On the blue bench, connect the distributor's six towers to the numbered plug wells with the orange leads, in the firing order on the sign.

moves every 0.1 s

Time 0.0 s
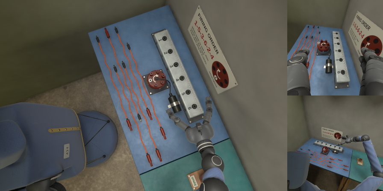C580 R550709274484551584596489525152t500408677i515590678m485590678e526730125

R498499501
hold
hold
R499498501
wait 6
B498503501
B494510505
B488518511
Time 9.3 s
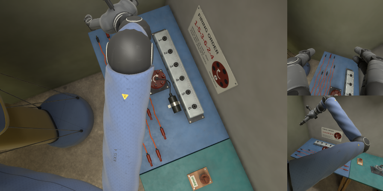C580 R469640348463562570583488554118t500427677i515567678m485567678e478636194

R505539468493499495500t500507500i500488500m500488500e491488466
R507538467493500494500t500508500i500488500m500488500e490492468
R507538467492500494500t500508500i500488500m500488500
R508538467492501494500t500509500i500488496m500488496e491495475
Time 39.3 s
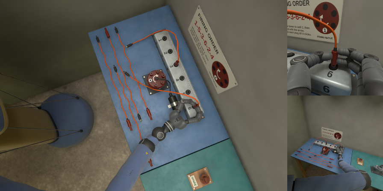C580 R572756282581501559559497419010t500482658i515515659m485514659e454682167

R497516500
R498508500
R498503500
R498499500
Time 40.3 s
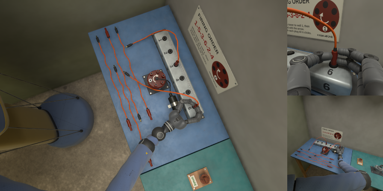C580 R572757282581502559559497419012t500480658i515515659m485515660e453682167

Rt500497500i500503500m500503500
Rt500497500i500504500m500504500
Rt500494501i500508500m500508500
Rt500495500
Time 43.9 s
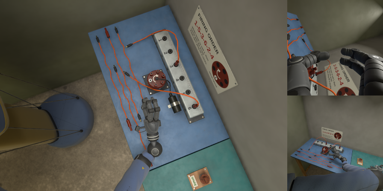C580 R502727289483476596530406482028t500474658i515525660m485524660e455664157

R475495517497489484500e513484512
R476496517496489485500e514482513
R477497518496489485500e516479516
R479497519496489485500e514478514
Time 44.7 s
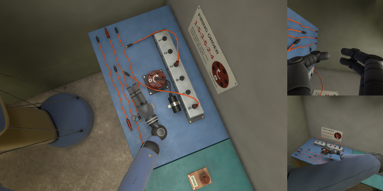C580 R484727304448501585488401494028t500474658i515525660m485524660e466644166

R486500519495488485500e513476519
R487502519495489485500e514475524
R489502520495489485500e515474527
R490503519495488485500e514476530
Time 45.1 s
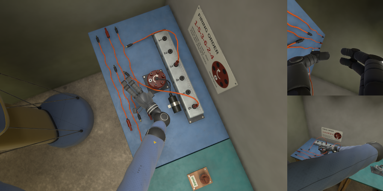C580 R479729312437519575468405496028t500474658i515525660m485524660e472633176

R492503518495488485500e514475532
R493505517495488485500
R493507517495488485500e513479537
R494507517495488486500e510486534
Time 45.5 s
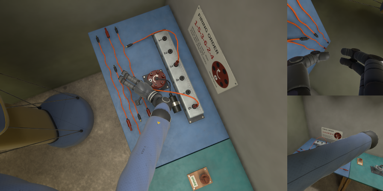C580 R476733319430537561449414494028t500474658i515525660m485524660e478622190

R494507514495488486500e509484536
R495507514496488485500e509481537
R495509513496488486500e508485537
R495508513495488486500e506488538
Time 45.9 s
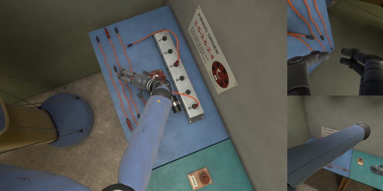C580 R474738324430555546434426488028t500474658i515525660m485524660e481615204

R495509512495488486500e505490537
R496509511496487486500e505490536
R496509510496487486500e503494536
R495509510496488486500e502498532
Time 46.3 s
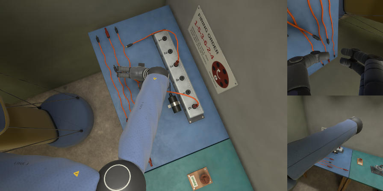C580 R473743329436571530423440478028t500474658i515525660m485524660e483611219

R494510509496488486500e502500529
R495510508496487486500e502502529
R495509508496487486500e501503529
R494509508496487486500e501506526
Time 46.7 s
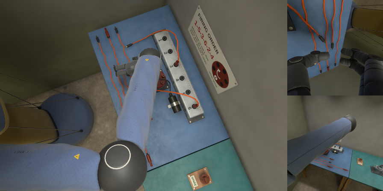C580 R472748332448584515418455465028t500474658i515525660m485524660e483611230

R494509508497487486500e500506525
R494509507497487487500e499501528
R494509506496487487500e498494532
R494509506497488487500e497495531
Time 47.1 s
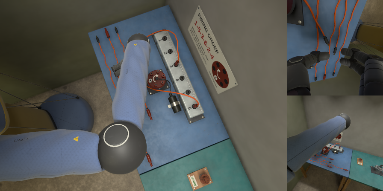C580 R471753334464593502419470450028t500474658i515525660m485524660e483611241

R494509506497487487500e499503523
R495509504497487487500
R495509504497487487500
R494508505498487486500
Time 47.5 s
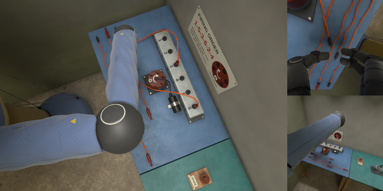C580 R469757336483598493426483435028t500474658i515525660m485524660e482609252

R494509504498487486500
R493508504497487487500e497510521
R494509504497487488500e498517517
R494511503498488489500e498521515
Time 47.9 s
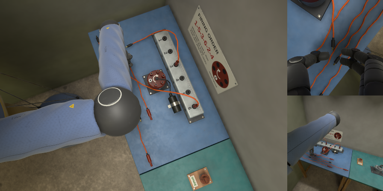C580 R468762337504599488438493422028t500474658i515525660m485524660e480611261

R494512503498489490500e498520515
R494510503499492493500e498514512
hold
hold
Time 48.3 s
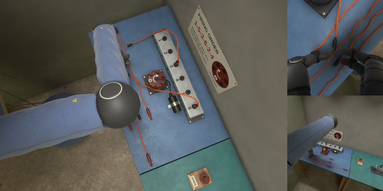C580 R467766338513598488445497416028t500474658i515525660m485524660e479617266

hold
hold
hold
R504503496504500505500
R510507493508499510500
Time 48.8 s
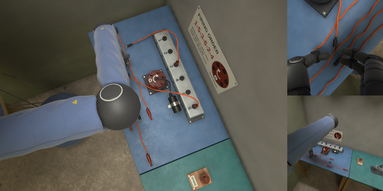C580 R468766338510599490445497416028t500474658i515525660m485524660e480617262

R514509489509498512500
R514509490510498513500
R513509491510499513500
R512509492509499512500
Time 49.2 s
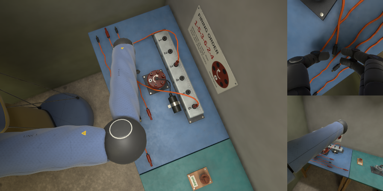C580 R473771334492600503448499415028t500474658i515525660m485524660e483623242

R506509496506499507500
R500511499
R498510502501500500500
R498508501
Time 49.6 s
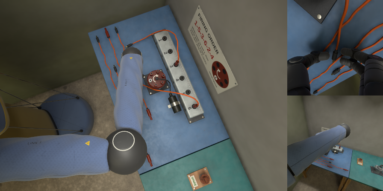C580 R475776333485599509449500414028t500474658i515525660m485524660e484628237

R498506500
R498504499
hold
R499500500
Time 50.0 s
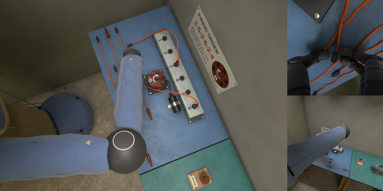C580 R475778333485599509449500414028t500473658i515524659m485524660e484630237

hold
Rt500501501
Rt500505501i500497501m500496500
R500500500t500506500i500496500m500495500
R500501499i500495500m500495500
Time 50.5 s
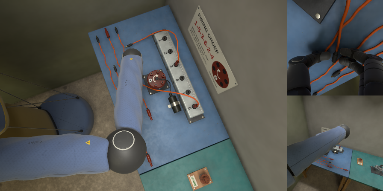C580 R475778333485599509449500414021t500477659i515521660m485521660e484630237

R500501499t500504499i500495500m500495500
Rt500503500i500496501m500495500
Rt500503500i500496501m500495500
Rt500503500i500496501m500495500
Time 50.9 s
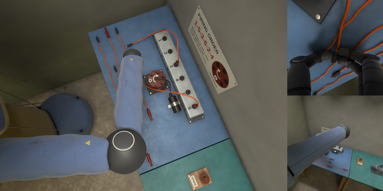C580 R475778333485599509449500414014t500480659i515516660m485516660e484630237

Rt500504500i500495500m500495500
Rt500504500i500495500m500495500
Rt500499500i500495500m500495500
Rt500499500i500495500m500495500
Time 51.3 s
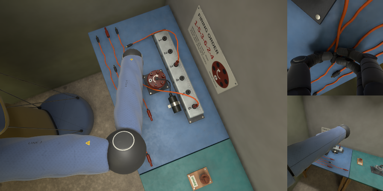C580 R475778333485599509449500414009t500481659i515512660m485512661e484630237

Ri500495500m500494500
Ri500495500m500500499
Ri500495500
Ri500494499
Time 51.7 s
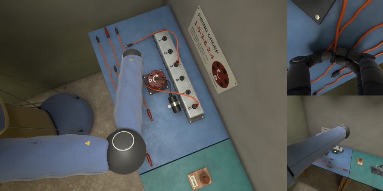C580 R475778332485599509449500414008t500480659i515510660m485512660e484630237

Rt500505498i500497498m500497498
Rt500513493i500491494m500490495
Rt500520488i500485491m500485492
R499499500t500522486i500483489m500483490
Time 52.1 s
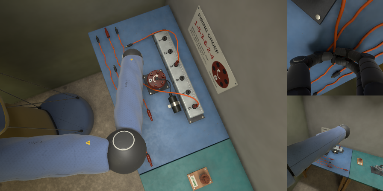C580 R476778333485599509449500414006t500481658i515508659m485511659e484630237

R499493499i500484490m500482490e500495500
R499486499t500522486i500484490
R499476501499500498500t500521487i500484491m500482490
R499470500498499495500t500518489i500487492m500484492
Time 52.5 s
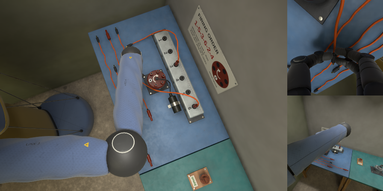C580 R476771332487599508449501414005t500482659i515508660m485512660e484625236

R501464500496497491500
R501460499494495487500i500486492e498464517
R502459500495492485500t500520487i500485490m500482490e496461520
R504460499495491484500t500522486i500483490m500481489
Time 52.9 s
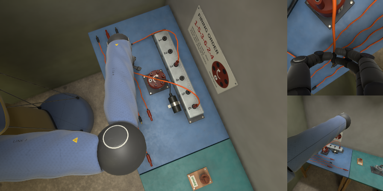C580 R478754332507600502457505410005t500482659i515508660m485511661e483610240

R505462497496490485500t500523485i500482489m500480488e496472510
R507463497497490485500e499487498
R509467495497490485500t500523484m500479488e499490497
R510470495498490485500e497482501
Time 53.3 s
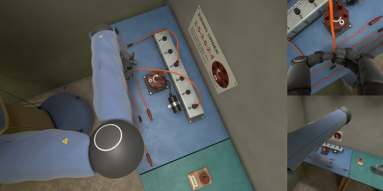C580 R482739330529596501473509404005t500482660i515508660m485511661e482601241

R512471496499490484500
R514474494499490484500t500523485m500480488
R517481493499490484500t500520488i500485491m500483490
R520485492499491484500t500519488i500486491
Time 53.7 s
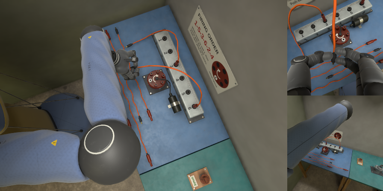C580 R490729327550586506491512401005t500482660i515508661m485511661e480592240

R522491491499492484500i500485491
R523496493500492483500e503513491
R523501494500493482500t500521486i500483490m500481489e506527488
R522504495499494482500t500523484i500482488m500480487e506529492
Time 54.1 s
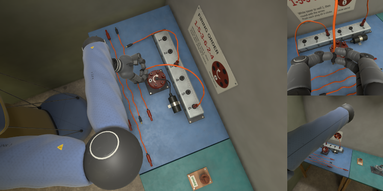C580 R502728324569571513506512401005t500482660i515508661m485511661e481596237

R522505497499494482500t500524483i500481487m500479487e506534493
R520506498499495482500e505534496
R519508498499496481500e503530507
R519508500499496481500e504533507
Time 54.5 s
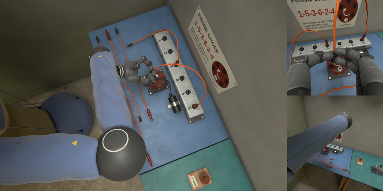C580 R512730323584551518516507402005t500482660i515508661m485511661e483609238

R518509502498497481500e503549498
R517510501497497481500e502556489
R515511501497498481500e500554490
R514511501497499482500e498538502
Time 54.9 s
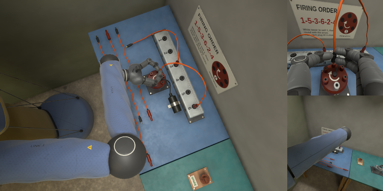C580 R522734324594528519520496402005t500482660i515508661m485511661e483633233

R514512502498499484500e497513526
R514514505498499488500e498499541
R511512506499500493500e499492538
R507509503e499489530
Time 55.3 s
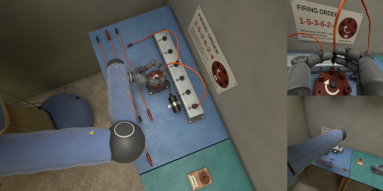C580 R528740325597514519520491402005t500482660i515508661m485511661e483638242

R503504500500500500500e499488523
Rt500523485i500482489m500480488
Rt500521486i500484490m500481489
Rt500518489i500486492m500484491
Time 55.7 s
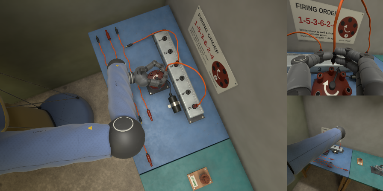C580 R529741325597515519520491403005t500482660i515508661m485511662e482636245

hold
Rt500519488
R497499502
R496499501
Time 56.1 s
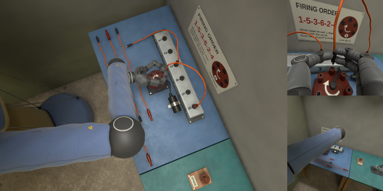C580 R529741325597515519520491402005t500482660i515508661m485511662e482636245

R496499501
hold
hold
hold
R496501500501500501500
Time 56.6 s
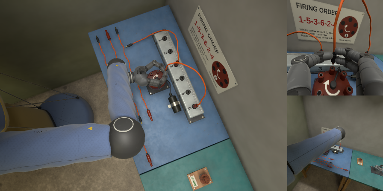C580 R529741325597515519520491402005t500482660i515508661m485511662e482637245

R495503499503500502500
R494504498504500503500
R495503498503500503500
R496503500
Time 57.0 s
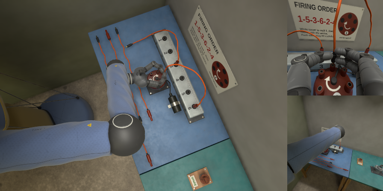C580 R528743324596518520521497402005t500482660i515508661m485511662e482634248

R497503501
R500505501
R502505501
R501505501t500520488i500485490m500483490
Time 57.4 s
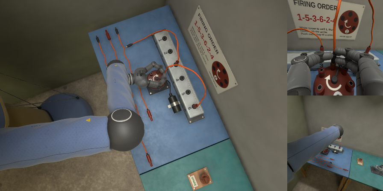C580 R528745325596518520521497402005t500482660i515508662m485511662e482633251

R499505500t500522486i500483489m500481489
R498505500t500523484i500481487m500479487
Rt500524484
hold
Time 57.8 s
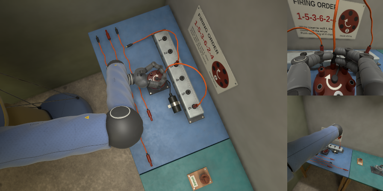C580 R528746325596518520521497402004t500482660i515508662m485511662e482633252

hold
hold
hold
R498504500
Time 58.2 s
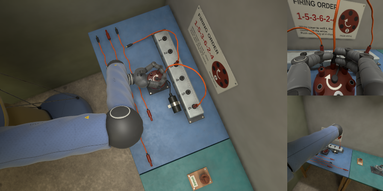C580 R528746325596518520521497402004t500483660i515508662m485511662e482633253

R498505500
R498506499
hold
R498505500
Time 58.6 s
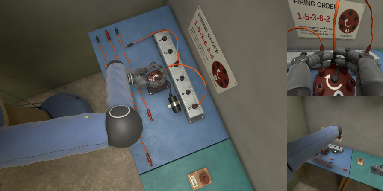C580 R528747325596518520521497402004t500483660i515508662m485511662e482633253

hold
hold
R498508500
R498512500
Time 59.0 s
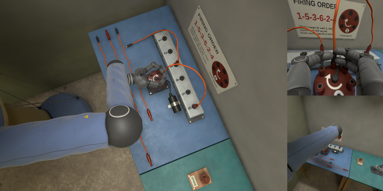C580 R528747325596518520521497402004t500483660i515508661m485511662e482634253

R498515500
R498515500
R498518500
R499521500
